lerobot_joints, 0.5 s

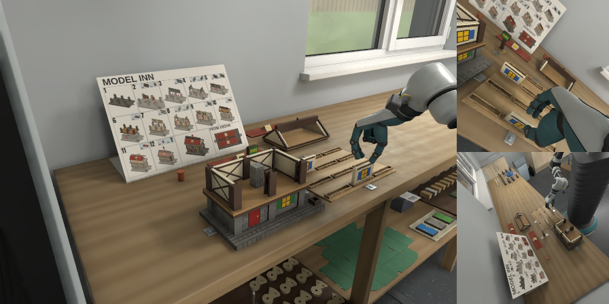R joints -27 25 118 -13 -78 75, 277 -407 75, 0 0 -100, 50 -86 0, 19, tips 15 30 124, 24 64 125, 7 64 126, -9 40 66, -21 39 60. Torso joints 463. Base. Camera 673 275 400, -6 -92 -40, -100 7 -2
{"j1.pos": -26.6, "j2.pos": 25.0, "j3.pos": 117.9, "j4.pos": -13.4, "j5.pos": -78.0, "j6.pos": 75.5, "grip.pos": 20, "thumb_x.pos": 14.8, "thumb_y.pos": 29.8, "thumb_z.pos": 124.3, "index_x.pos": 23.9, "index_y.pos": 64.0, "index_z.pos": 125.4, "middle_x.pos": 6.6, "middle_y.pos": 64.2, "middle_z.pos": 125.6, "ring_x.pos": -9.5, "ring_y.pos": 39.9, "ring_z.pos": 65.9, "little_x.pos": -21.3, "little_y.pos": 38.9, "little_z.pos": 59.7, "t1.pos": 462.7, "forward.pos": 0.0, "left.pos": 0.0, "turn_left.pos": 0.0}

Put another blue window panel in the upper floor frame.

{"j1.pos": -25.7, "j2.pos": 21.3, "j3.pos": 111.6, "j4.pos": -16.9, "j5.pos": -72.4, "j6.pos": 75.3, "grip.pos": 20, "thumb_x.pos": 14.8, "thumb_y.pos": 29.4, "thumb_z.pos": 124.3, "index_x.pos": 23.9, "index_y.pos": 63.9, "index_z.pos": 125.3, "middle_x.pos": 6.6, "middle_y.pos": 64.8, "middle_z.pos": 125.4, "ring_x.pos": -9.5, "ring_y.pos": 39.9, "ring_z.pos": 65.9, "little_x.pos": -20.9, "little_y.pos": 38.9, "little_z.pos": 59.1, "t1.pos": 462.8, "forward.pos": 0.0, "left.pos": 0.1, "turn_left.pos": 0.0}
